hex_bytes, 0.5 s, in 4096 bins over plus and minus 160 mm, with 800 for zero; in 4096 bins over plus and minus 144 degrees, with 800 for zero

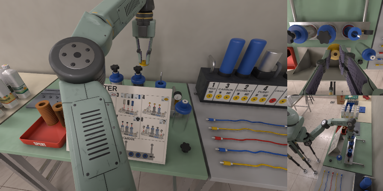R 2 225 559, 0 100 -1, 99 0 -13, 19. Base. Camera 544, 0 61 79, 100 0 0

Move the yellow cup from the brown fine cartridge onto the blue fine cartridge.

954B9C977800800800E277FF7FC800
